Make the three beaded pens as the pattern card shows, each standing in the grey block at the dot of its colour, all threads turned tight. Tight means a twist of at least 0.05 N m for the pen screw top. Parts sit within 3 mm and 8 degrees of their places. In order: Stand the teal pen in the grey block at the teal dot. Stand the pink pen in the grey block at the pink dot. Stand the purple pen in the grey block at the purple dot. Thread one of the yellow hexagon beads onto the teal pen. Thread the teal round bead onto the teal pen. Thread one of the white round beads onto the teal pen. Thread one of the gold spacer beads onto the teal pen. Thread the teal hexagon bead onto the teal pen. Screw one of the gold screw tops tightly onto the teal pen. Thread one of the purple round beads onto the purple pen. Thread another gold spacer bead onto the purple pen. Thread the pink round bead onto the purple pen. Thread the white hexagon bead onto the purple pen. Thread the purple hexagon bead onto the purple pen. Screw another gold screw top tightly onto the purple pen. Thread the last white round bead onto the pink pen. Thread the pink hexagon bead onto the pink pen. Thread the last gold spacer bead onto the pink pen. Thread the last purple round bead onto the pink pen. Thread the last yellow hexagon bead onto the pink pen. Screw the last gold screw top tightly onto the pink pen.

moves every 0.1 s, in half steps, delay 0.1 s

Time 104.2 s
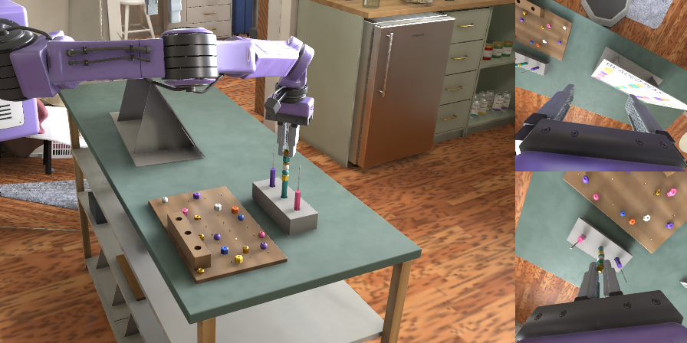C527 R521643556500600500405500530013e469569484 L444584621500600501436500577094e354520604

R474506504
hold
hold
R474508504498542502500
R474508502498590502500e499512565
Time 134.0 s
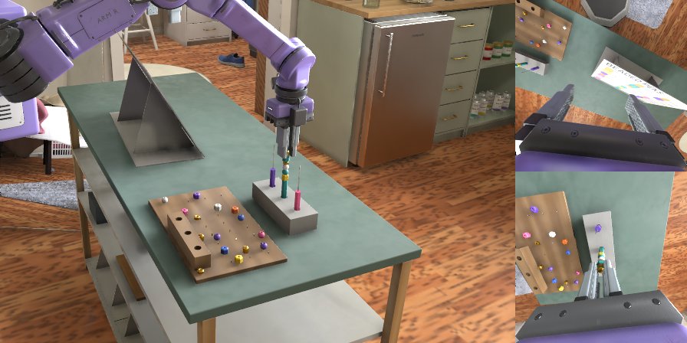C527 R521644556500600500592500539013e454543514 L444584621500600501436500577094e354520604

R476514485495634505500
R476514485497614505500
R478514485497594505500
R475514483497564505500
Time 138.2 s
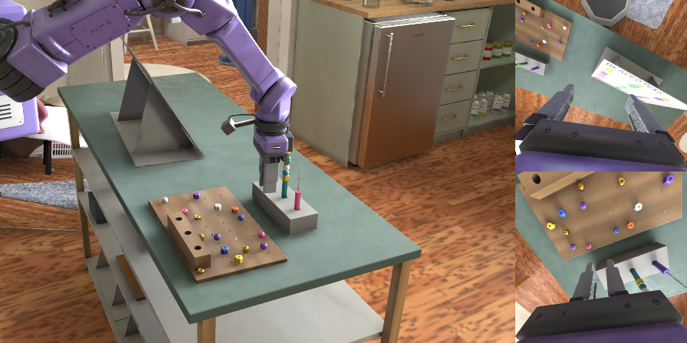C527 R511655532500600501465499594022e459540487 L444584621500600501436500577094e354520604

R494556430498372498500e534584457
R494552432498372498500e531582463
R493548438498370498500
R494542446500372498500
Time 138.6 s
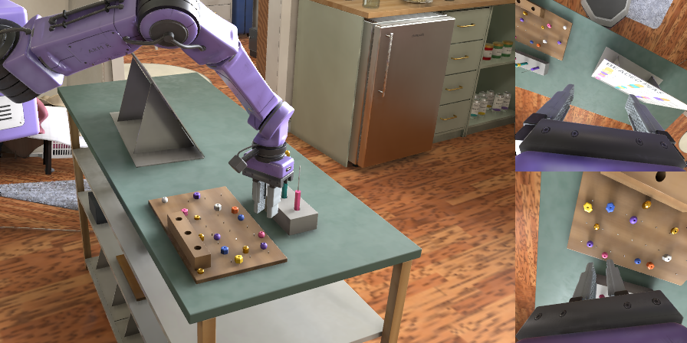C527 R510664522500600500412500548022e462549474 L444584621500600501436500577094e354520604

R495538454500376498500
R497530462498400498500
R495522468498428498500
R497510478498460498500e515536520
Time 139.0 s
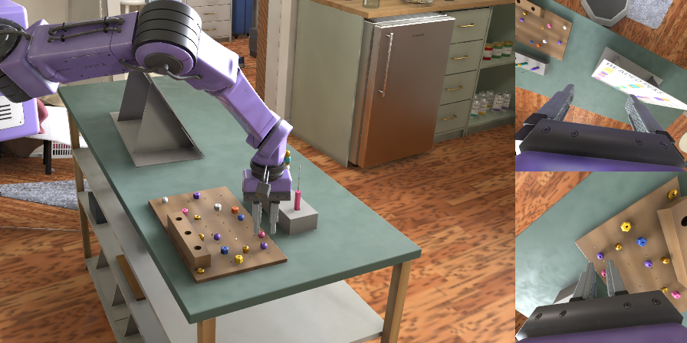C527 R510670516500600500401500486022e463558465 L444584620500600501436500577094e354520604

R496504484e516530528
Re515520536
hold
hold
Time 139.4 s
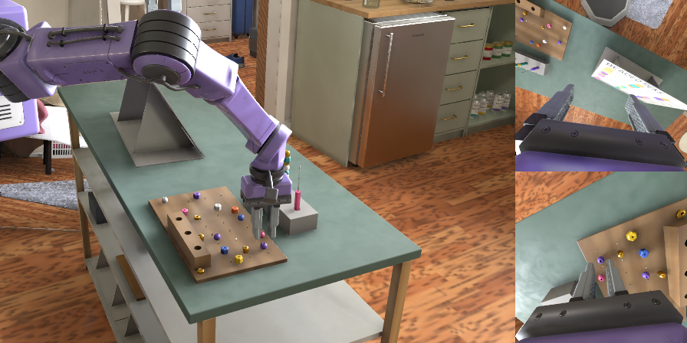C527 R510672515500600500404500473022e463561462 L444584621500600501436500577094e354520604

hold
R497512490
R497526490
R499534490
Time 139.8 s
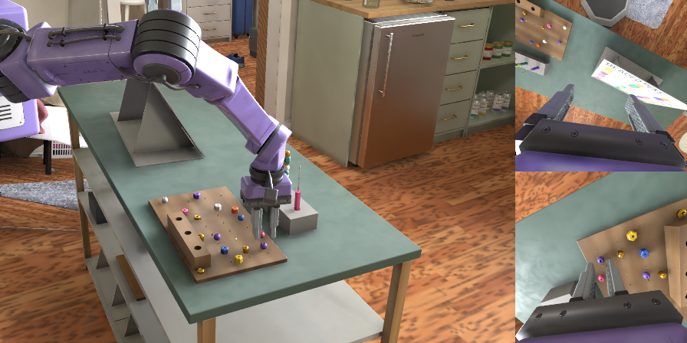C527 R510673515500600500404500474022e463561462 L444584621500600501436500577094e354520604

R499532492
R497522492
R497514492
hold
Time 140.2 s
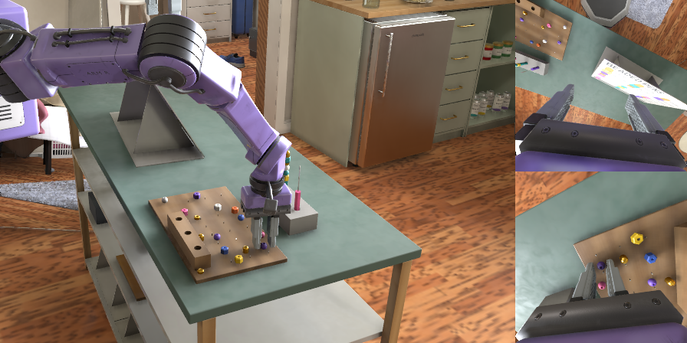C527 R510678515500600500404500474022e465563465 L444584621500600501436500577094e354520604

R497500490
hold
hold
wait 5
R497496492500500500487
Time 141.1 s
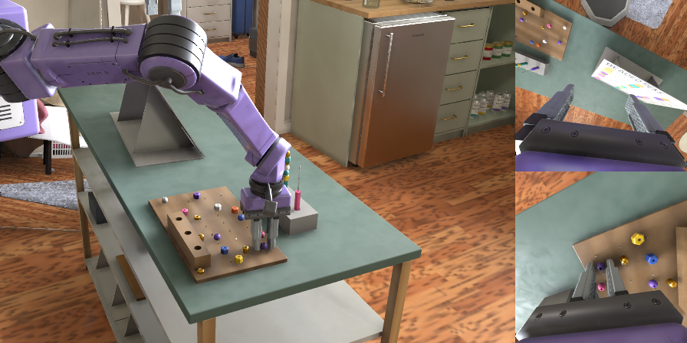C527 R510679515500600500404500474022e465563466 L444584621500600501436500577094e354520604

hold
hold
hold
R499494490498500498497
R499488490
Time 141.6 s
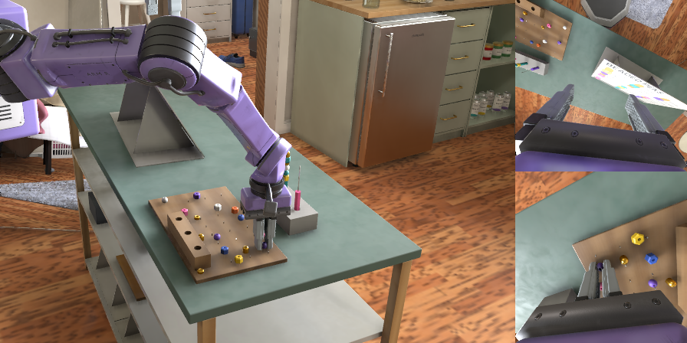C527 R510679515500600501404500474012e465563465 L444584621500600501436500577094e354520604

R497472494498502498500
R496448501498508498500
R495428519498524498500
R495416547500548498500
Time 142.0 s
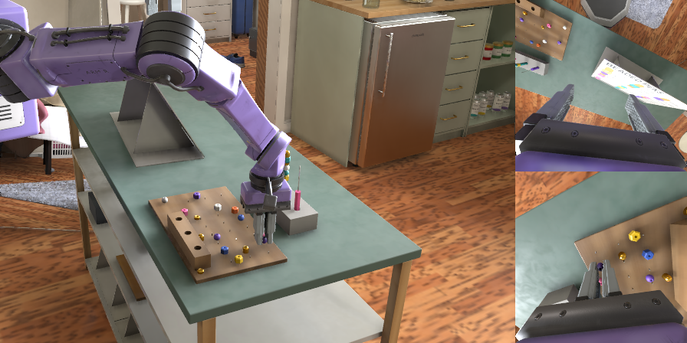C527 R510674516500600500403500476011e464562465 L444584621500600501436499577094e354520604

R490414574498570498500e509462594
R491414592498582500500
R488416601498588500500
R488418603500590500500
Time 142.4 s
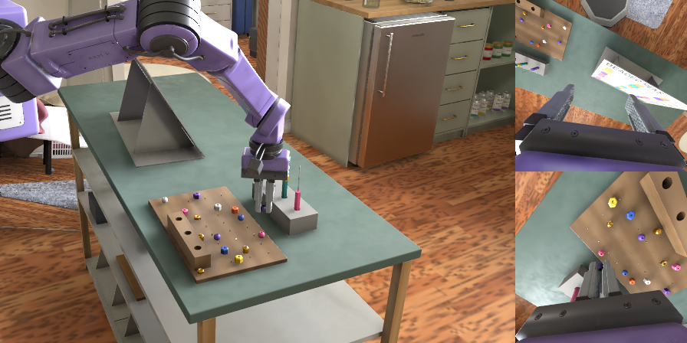C527 R509661528500600500401500512011e463553471 L444584621500600501436499577094e354520604

R488418603500590498500
R488418601500590498500
R493420604500588500500
R500426609500584500500e492516628
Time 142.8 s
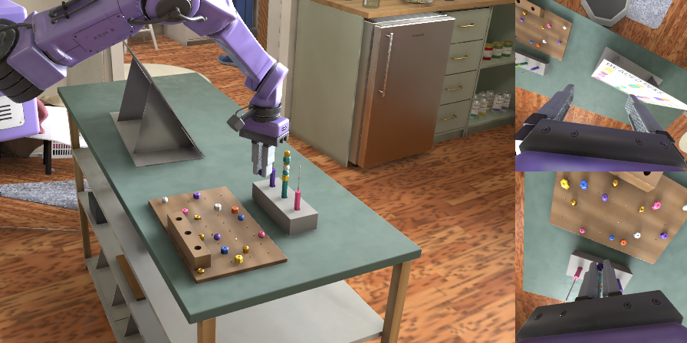C527 R508648545500600499419501558011e460543486 L444584620500600501436499577094e354520604

R507446606500574500500
R516472597498556502500
R519496576497538505500
R514508553
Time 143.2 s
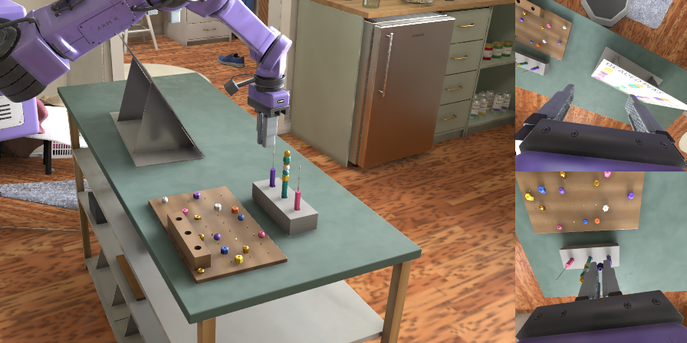C527 R510639562500600499447501585011e458540500 L444584621500600501436500577094e354520604

R502514528498510502500
hold
R479512495
hold
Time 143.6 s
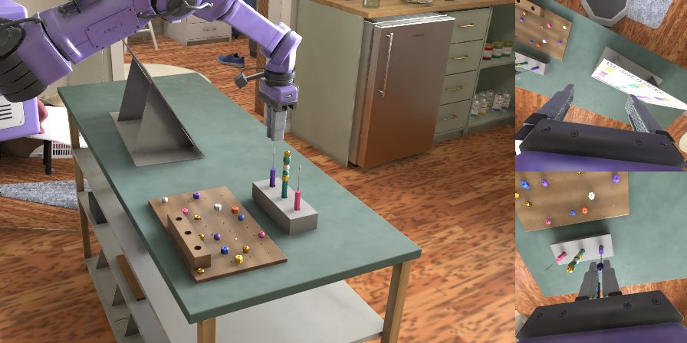C527 R515639569499600500454500589011e458546508 L444584621500600501436500577094e354520604

hold
R472516488
hold
hold
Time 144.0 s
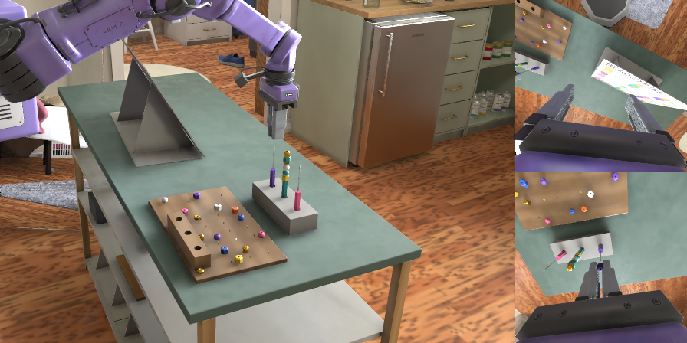C527 R515639570500600500454500589011e458546508 L444584621500600501436500577094e354520604

R470518486
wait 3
R470526486
R469534484
R469540484495496507500
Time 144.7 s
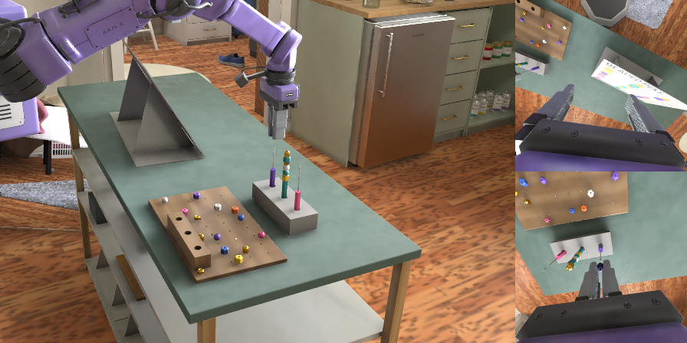C527 R516639570500600500454500589011e458546509 L444584621500600501436500577094e354520604

R470542486
R468540488
R468540488
R466544487
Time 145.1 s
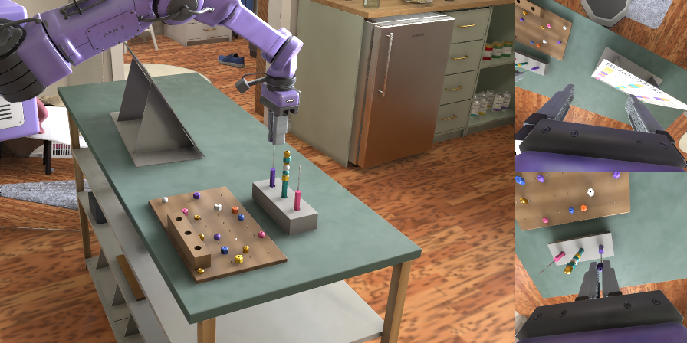C527 R516643569500600500454500589011e459548509 L444584621500600501436500577094e354520604

R465552485
R465564485
R466576487
R466580487
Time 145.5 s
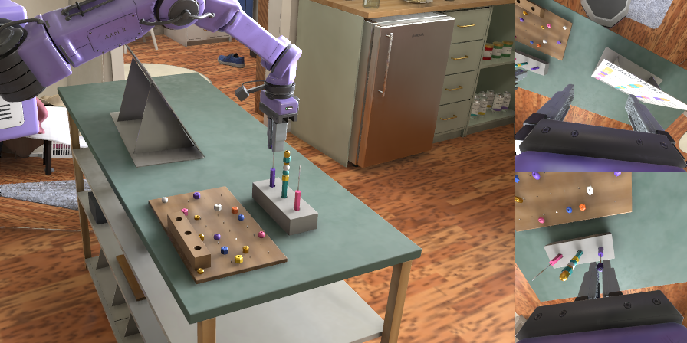C527 R516648569500600500454500589012e460551511 L444584621500600501436500577094e354520604

R466572487
R466560487
R463548485
R463534485
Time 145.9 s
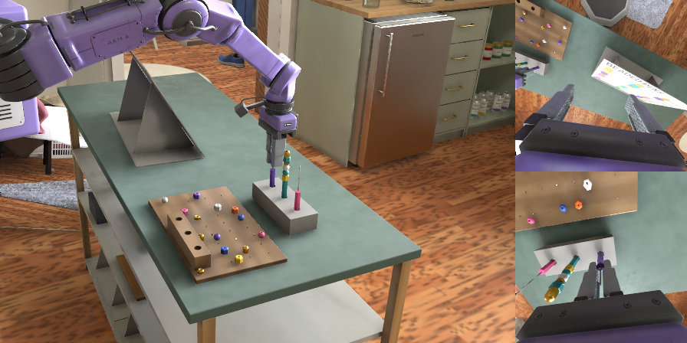C527 R516657570499600500454500589013e461556513 L444584621500600501436500577094e354520604

hold
hold
hold
hold
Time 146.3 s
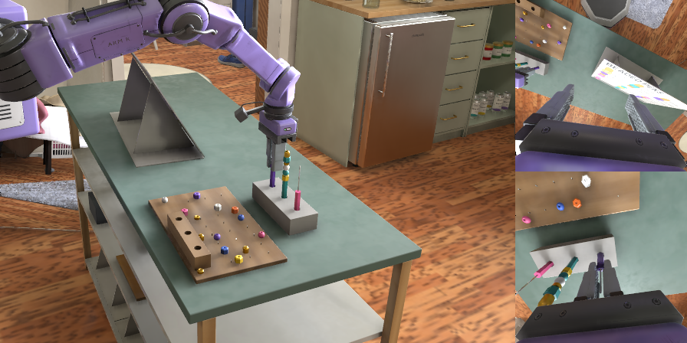C527 R516659570500600500454500589014e461557513 L444584621500600501436500577094e354520604

hold
hold
hold
R463518485
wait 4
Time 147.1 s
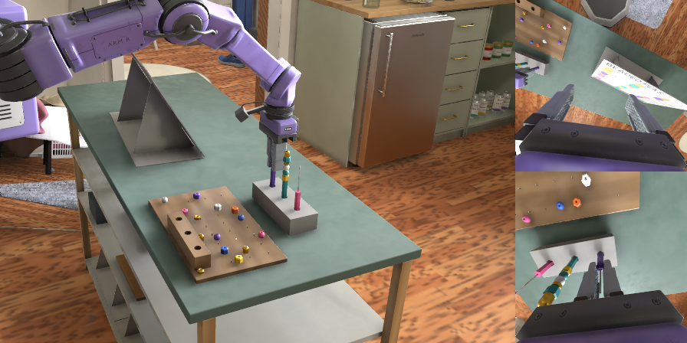C527 R516659570500600500454500589014e461557514 L444584621500600501436500577094e354520604

R459520484495496507510
R459520484495496507507
hold
hold
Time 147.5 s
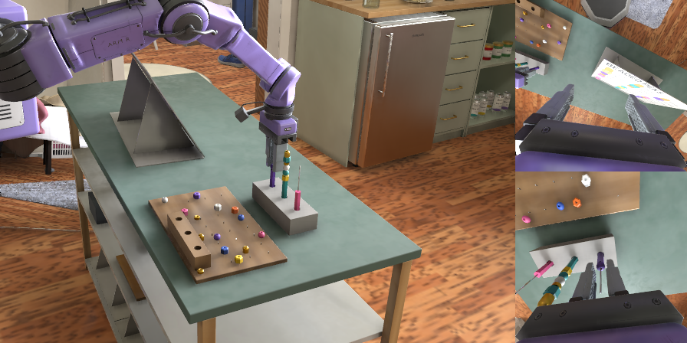C527 R516659570500600500454500589021e461557514 L444584621500600501436500577094e354520604

R462512485
R463504485
R457490480495500505500
R445476471497504505500
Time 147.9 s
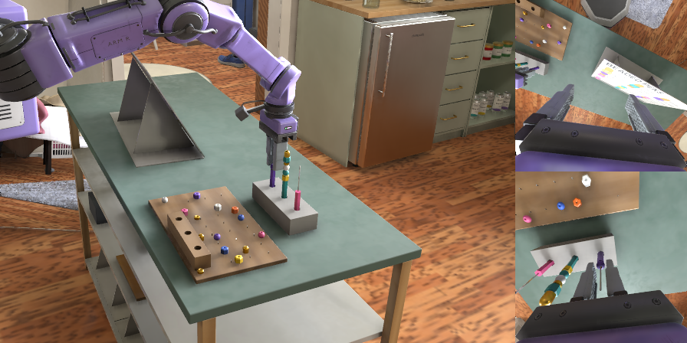C527 R516658570500600500454500589021e461557513 L444584621500600501436500577094e354520604

R428478460496512503500e495486497
R411490446498522500500
R398512436498530500500
R395530430498536502500
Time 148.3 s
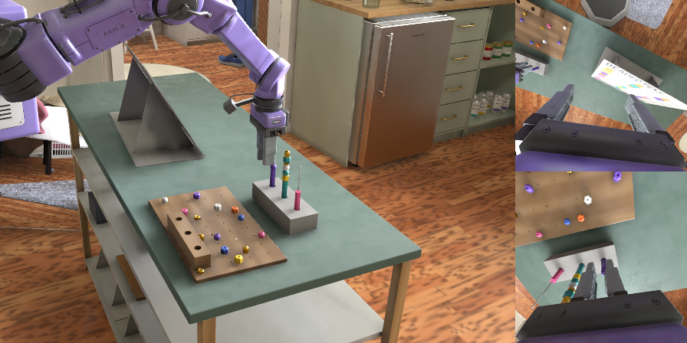C527 R508654565501600501462500593021e459548509 L444584621500600500436500577094e354520604

R397540430498540502500
R403542431500542500500
R407542432500544500500
R407542432500544500500
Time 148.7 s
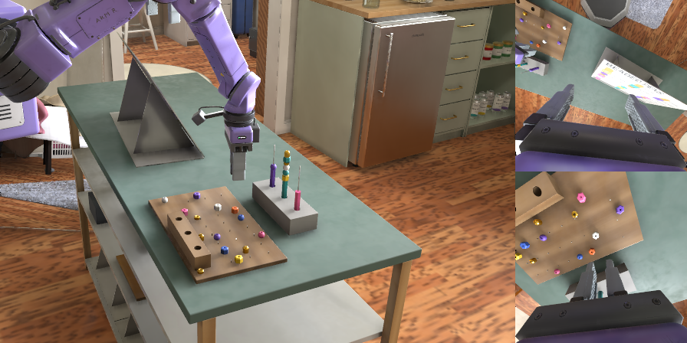C527 R492660555501600500483500599021e454539507 L444584621500600500436499577094e354520604

R410546434500540500500
R417550439500532500500
R430550449500522500500
R448544463
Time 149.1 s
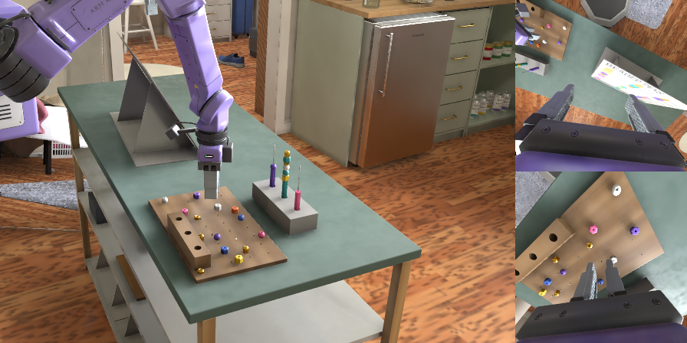C527 R479667545501600501504499600021e450535511 L444584620500600501436499577094e354520604

R466532477
hold
hold
hold
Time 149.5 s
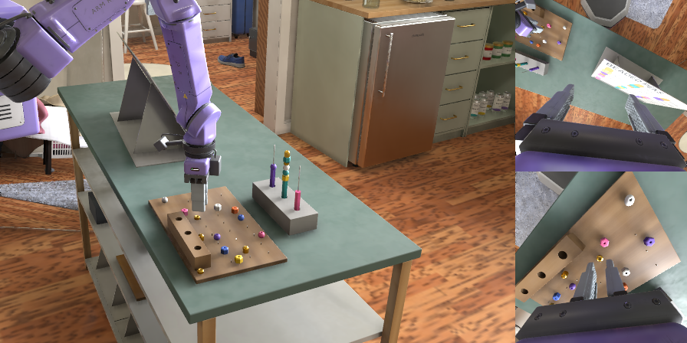C527 R473672541500600500508499600021e449536515 L444584621500600501436500577094e354520604

hold
hold
hold
R498502498
R496504499
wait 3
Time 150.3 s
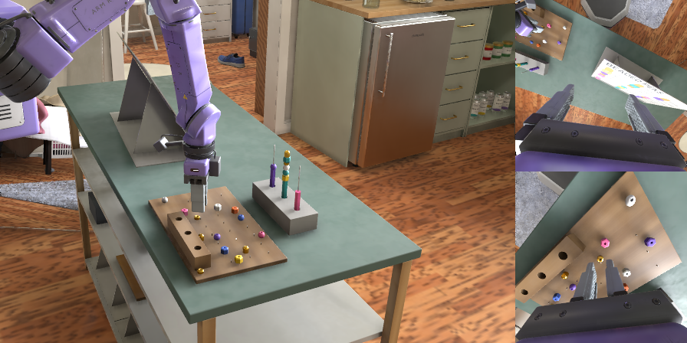C527 R473672541500600500508500600021e449536515 L444584621500600501436500577094e354520604

R496516499
R496532499
R496538499
R496536499
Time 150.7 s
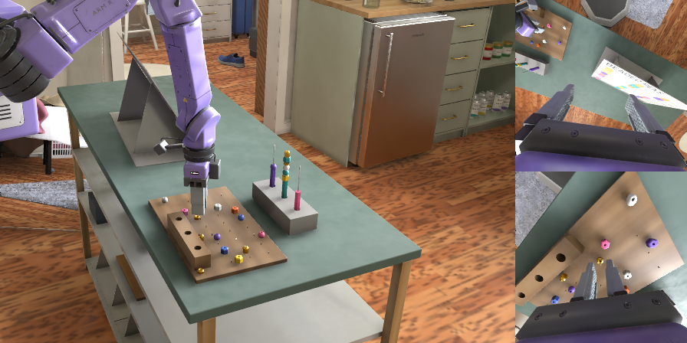C527 R473675541500600500508500600021e450538516 L444584621500600501436500577094e354520604

R498526498
R498518498
hold
hold
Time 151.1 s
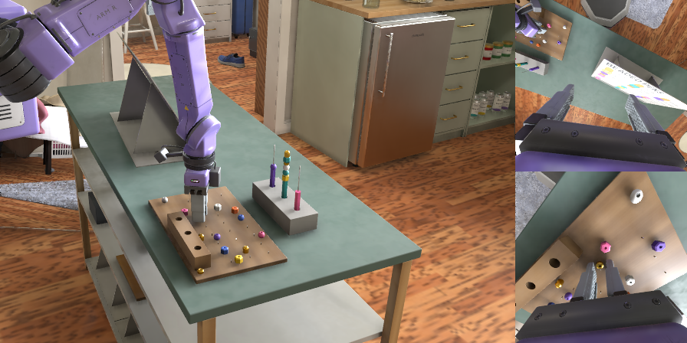C527 R473679541500600500508500600021e451542518 L444584621500600501436500577094e354520604

hold
R496502499
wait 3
R496502499500500500488
hold
hold
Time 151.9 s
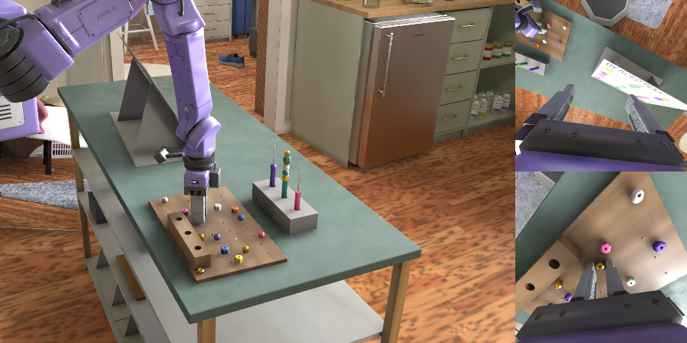C527 R473679541500600500508500600019e451542518 L444584621500600501436500577094e354520604

hold
R496500499
R496494499500500500495
R498486498
R500466500500498500504e511502480
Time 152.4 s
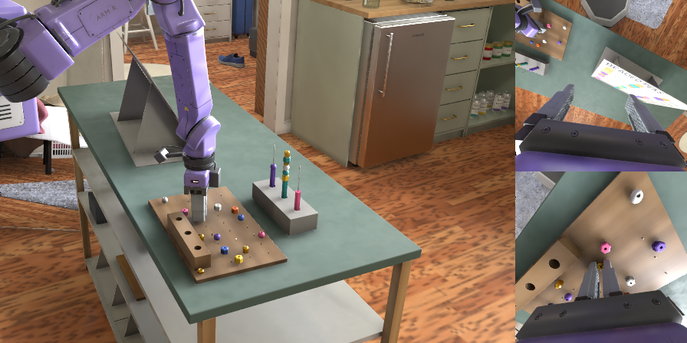C527 R473678541500600500508500600012e451542518 L444584621500600501436500577094e354520604

R509446505500494500500e510490470
R527430518500484500500e513488462
R549422533500476500500e519498461
R567420545498470500500e527514464
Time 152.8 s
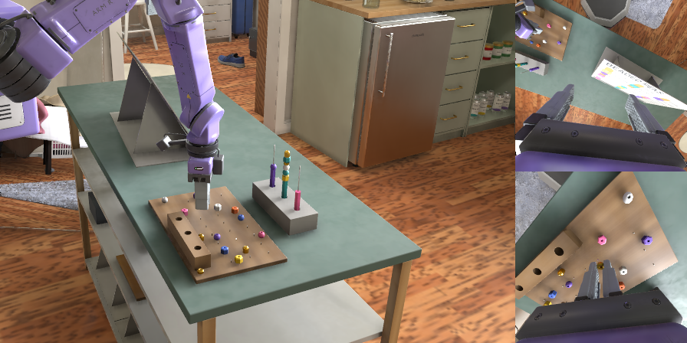C527 R476670543500600501504499600012e450537514 L444584621500600501436500577094e354520604

R576420552498468500500
R580420553500466500500
R580420553500464498500
R580418551500464498500
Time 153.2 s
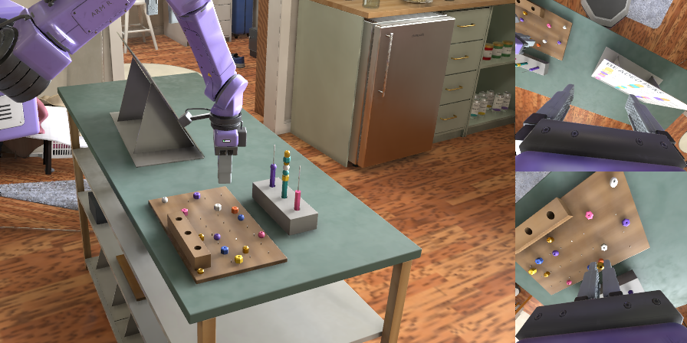C527 R488657552499600500486500599012e452534506 L444584621500600501436500577094e354520604

R578418551500464498500
R580424551500466500500
R574436550498468500500
R565458547496472503500
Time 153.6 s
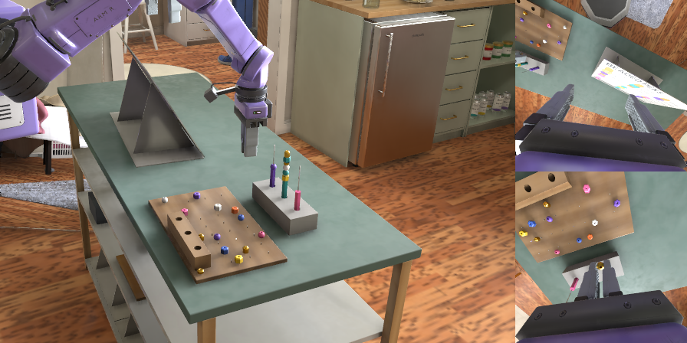C527 R502644560500600500466500594012e454536503 L444584621500600501436500577094e354520604

R555480543496476503500
R539498533499482504500
R517510520499488504500
R499514504
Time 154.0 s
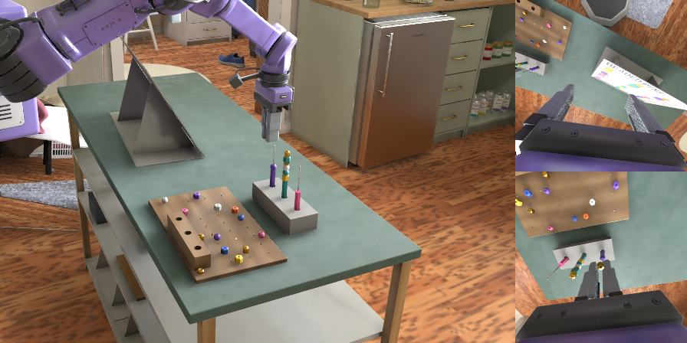C527 R513640568498600499455500589012e457543508 L444584621500600501436500577094e354520604

hold
hold
hold
R466520487495496505500
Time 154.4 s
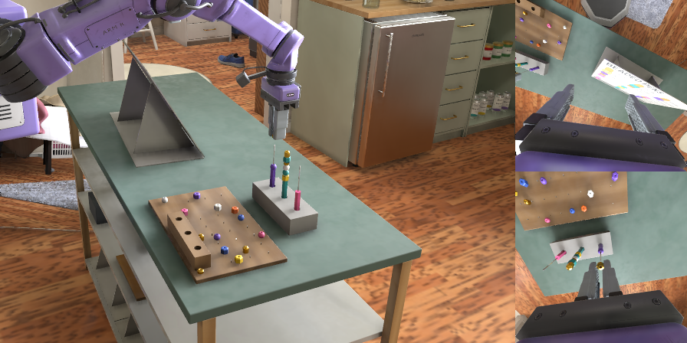C527 R516639570499600500455500589012e458546509 L444584620500600501436500577094e354520604

R466520487
hold
hold
R465528485
R465536485
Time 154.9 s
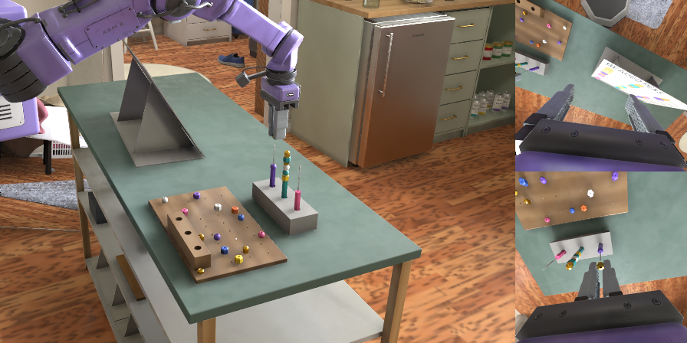C527 R516639570500600500454500589012e458546510 L444584621500600501436500577094e354520604

R467542484
R467542484
R468540486
R468540486
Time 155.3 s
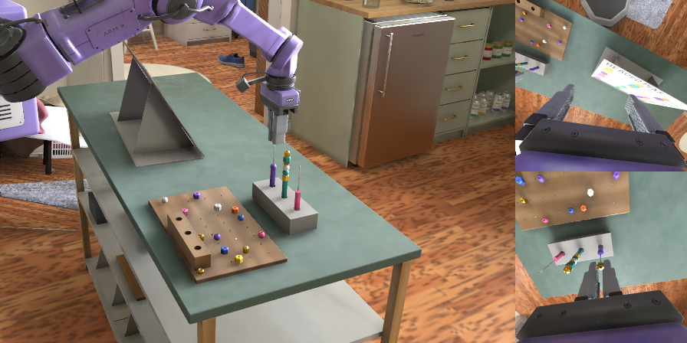C527 R516642570500600500454500589012e458548510 L444584621500600501436500577094e354520604

R466542487
R465546485
R465554485
R465562485
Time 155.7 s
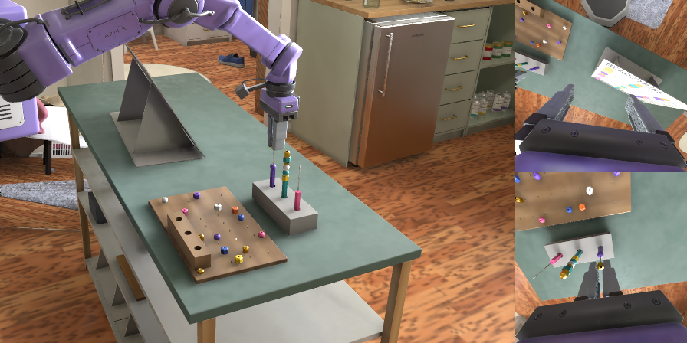C527 R516647570500600500454500589012e459550511 L444584621500600501436500577094e354520604

R465566485
R465562485
R463552485
R463540485e510576531
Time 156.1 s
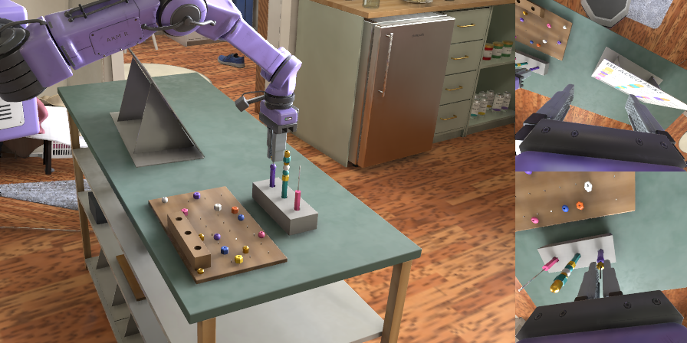C527 R516654570499600500454500589012e460553513 L444584621500600501436500577094e354520604

R463530485
hold
hold
hold
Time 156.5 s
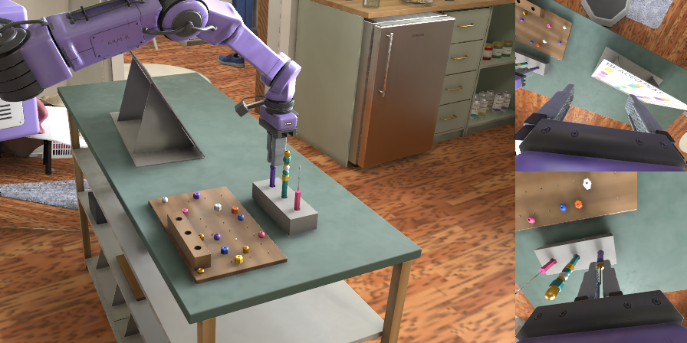C527 R516656570500600500455500589012e461555513 L444584621500600501436500577094e354520604

hold
R462520485495496507510
hold
hold
hold
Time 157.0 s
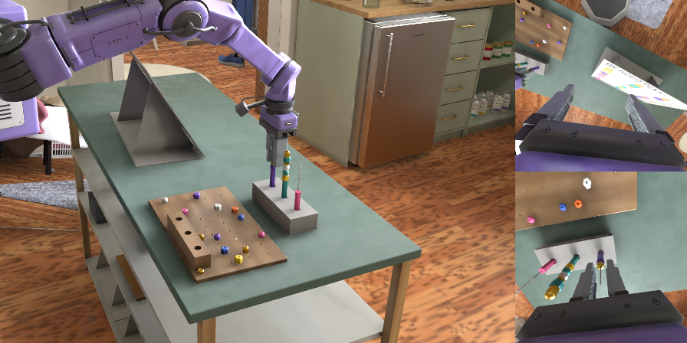C527 R516656570500600500455500589022e461556513 L444584621500600501436500577094e354520604

R462514485
R462504485
R457490480495498505500
R445476471496498503500
R439476452498502502500
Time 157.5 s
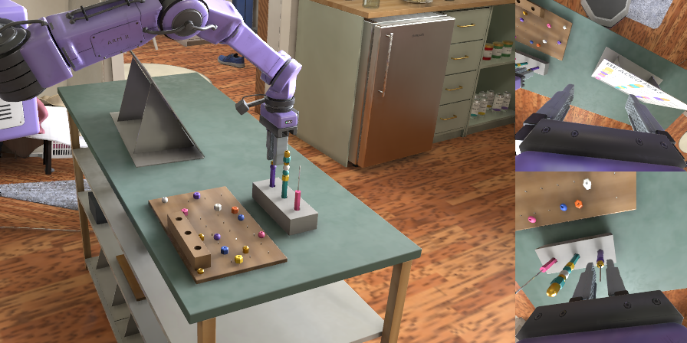C527 R516654570500600500455500589022e460554512 L444584621500600501436500577094e354520604

R439490426498504500500
R453508400498508500500
R471526381498508502500
R488534374498508502500
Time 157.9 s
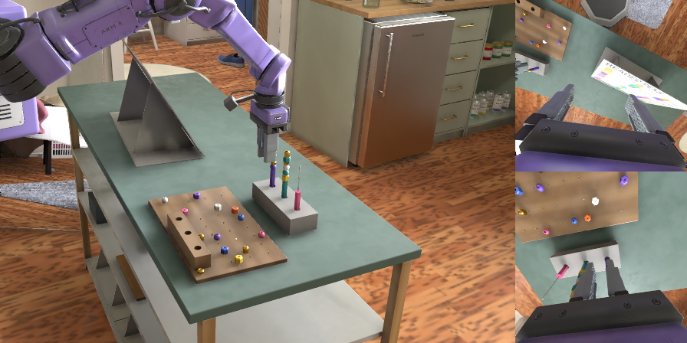C527 R510650561501600501457500590022e458544505 L444584621500600500436500577094e354520604

R500536371498510502500
R508538374498510500500
R509542378498510498500e529546462
R507556392498508498500e531558475
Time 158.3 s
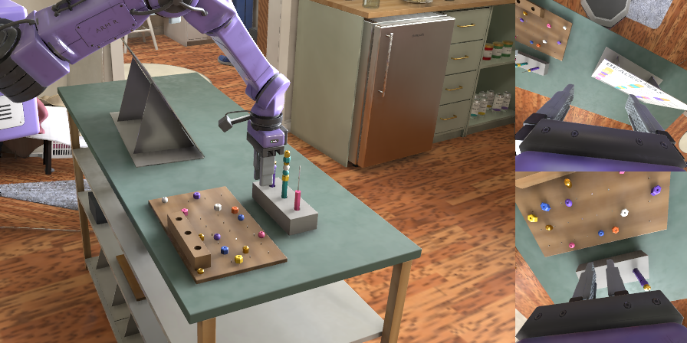C527 R509657540500600500462500593022e460542491 L444584620500600500436500577094e354520604

R504572417
R504574441
R501562464
R499542476
